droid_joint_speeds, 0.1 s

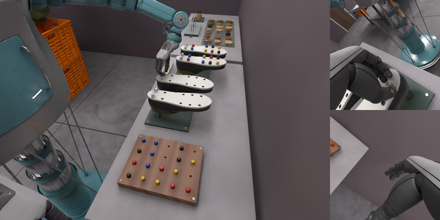R joints 29 34 -29 137 24 -107 46, 407 -196 240, 0 0 -100, 100 0 0, 96, tips 15 -12 123, 21 106 124, 4 106 125. L joints 57 71 -73 63 121 -87 -122, 354 494 125, 0 1 -100, 27 96 0, 19, tips 15 -30 124, 24 -64 125, 7 -64 125. Torso joints 400. Base. Camera 627 -218 586, -26 68 -68, 94 34 -1

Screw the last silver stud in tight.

[-0.01, 0.01, 0.01, 0.02, 0.00, 0.00, 0.01, 0.00, 0.000, 0.000, 0.000, 0.000, 0.000, 0.000, 0.000, 0.000, 0.000, -0.63, 0.75, 0.10, 0.94, 0.75, 1.66, 1.37, 0.80, 0.000, 0.000, 0.000, 0.000, 0.000, 0.000, 0.000, 0.000, 0.000, 0.000, 0.000, 0.000, 0.00]
